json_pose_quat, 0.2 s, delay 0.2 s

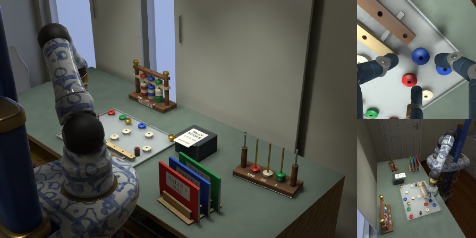R 359 448 75, 0 0 -100, -23 97 0, 55, tips 0 -35 146, 31 18 146, -31 18 146. Base. Camera -578 -989 1029, 62 61 -49, 70 -72 -1
{"arm": {"position": [0.359, 0.448, 0.075], "rotation": [0.000, -0.116, 0.993, -0.002], "gripper": 0.055, "thumb": [0.000, -0.035, 0.146], "index": [0.031, 0.018, 0.146], "middle": [-0.031, 0.018, 0.146]}, "base": [0.000, 0.000, 0.000]}

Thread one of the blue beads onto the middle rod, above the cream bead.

{"arm": {"position": [0.357, 0.456, 0.055], "rotation": [0.002, -0.118, 0.993, 0.001], "thumb": [0.000, -0.036, 0.146], "index": [0.032, 0.019, 0.146]}}
